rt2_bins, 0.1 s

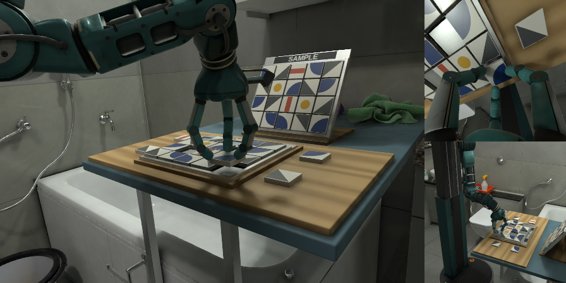R 392 -88 66, 0 2 -100, -80 -61 -1, 43, tips 0 -28 153, 26 15 152, -27 16 153. Base. Camera 43 -473 211, 62 75 -24, 75 -65 -8

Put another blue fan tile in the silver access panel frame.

0 128 128 125 128 128 128 206 128 128 128 128 128 128 128 128 128 128 128 128
